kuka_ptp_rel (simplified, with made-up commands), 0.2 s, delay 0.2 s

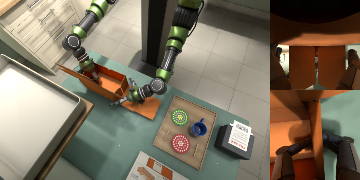R joints -1 7 82 41 -76 80, 566 -142 29, 27 -1 -96, 0 -100 1, 4, tips 0 -11 127, 12 10 128, -12 10 128. L joints 5 8 64 78 -49 145, 549 65 30, -1 -83 -56, 99 -9 11, 126, tips 0 96 132, 12 -93 134, -12 -93 134. Torso joints 718. Base. Camera 765 316 753, -33 -23 -91, -48 88 -5

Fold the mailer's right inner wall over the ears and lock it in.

R: GRIP(0.2)
L: PTP_REL {A1 0.39, A2 0.33, A3 -0.01, A4 0.76, A5 -0.78, A6 2.44}
